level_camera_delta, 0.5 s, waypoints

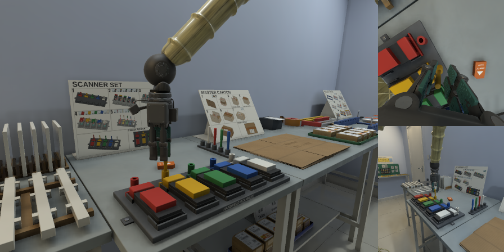R -78 198 617, 0 100 0, 13 0 99, 26. Base. Camera 297, 0 19 98, 100 -2 0

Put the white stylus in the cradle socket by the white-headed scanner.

R507456518500500500500
